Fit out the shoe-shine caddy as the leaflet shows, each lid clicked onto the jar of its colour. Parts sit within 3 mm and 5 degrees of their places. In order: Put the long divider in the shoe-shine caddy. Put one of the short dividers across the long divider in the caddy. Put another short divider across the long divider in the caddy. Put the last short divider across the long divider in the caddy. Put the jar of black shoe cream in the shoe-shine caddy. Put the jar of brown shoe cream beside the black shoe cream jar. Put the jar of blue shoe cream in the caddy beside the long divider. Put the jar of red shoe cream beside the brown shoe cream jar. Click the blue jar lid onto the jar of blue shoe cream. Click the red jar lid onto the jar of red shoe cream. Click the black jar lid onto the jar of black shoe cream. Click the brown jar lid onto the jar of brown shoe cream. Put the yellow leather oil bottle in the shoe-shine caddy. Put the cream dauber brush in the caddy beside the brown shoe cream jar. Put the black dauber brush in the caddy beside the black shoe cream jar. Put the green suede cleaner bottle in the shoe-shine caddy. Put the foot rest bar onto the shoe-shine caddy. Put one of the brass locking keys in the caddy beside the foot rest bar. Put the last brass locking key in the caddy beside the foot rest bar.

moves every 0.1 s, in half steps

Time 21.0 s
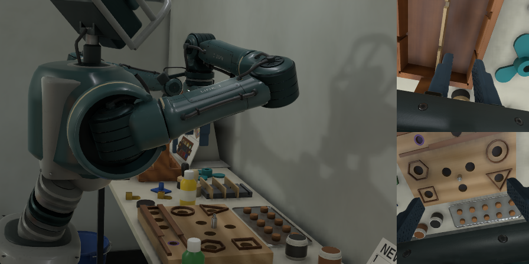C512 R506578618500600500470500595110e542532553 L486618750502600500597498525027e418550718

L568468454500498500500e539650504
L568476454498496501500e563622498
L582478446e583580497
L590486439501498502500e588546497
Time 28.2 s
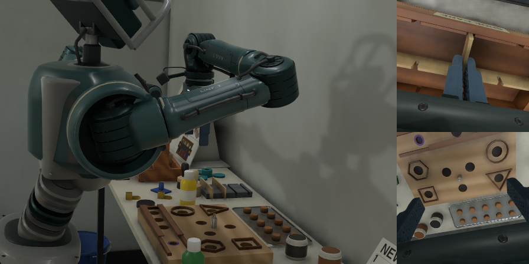C512 R506578618500600500470500595110e542532553 L467628762501600500476500597004e413546717

L502512499
L500512500
L500512500
L502512499
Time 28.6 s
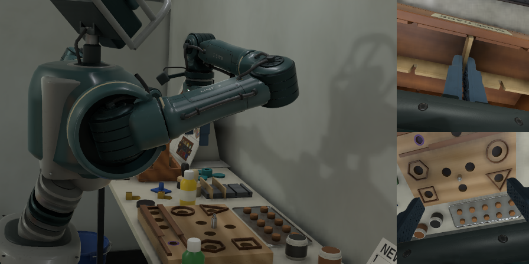C512 R506578618500600500470500595110e542532553 L467630762501600500476501597004e414547717

L502510499
L502510499
hold
L502504499
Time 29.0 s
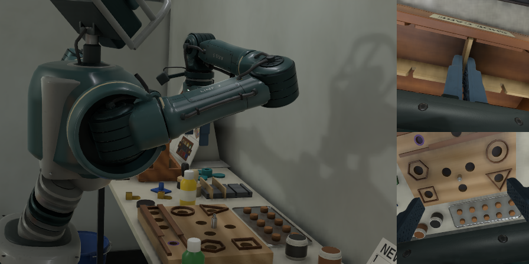C512 R506578618500600500470500595110e542532553 L467632762501600500476501597004e414548717

hold
hold
L500500500
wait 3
L500500500500500500513
hold
hold
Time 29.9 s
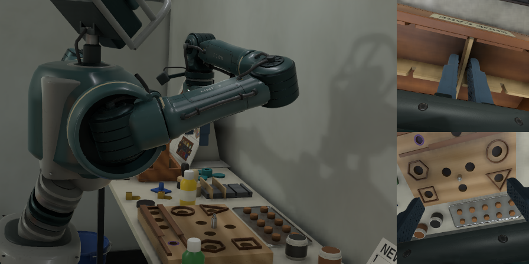C512 R506578618500600500470500595110e542532553 L467632762501600500476501597017e414548717

L500500500
L500492500
L502474499
L510454497500504500510
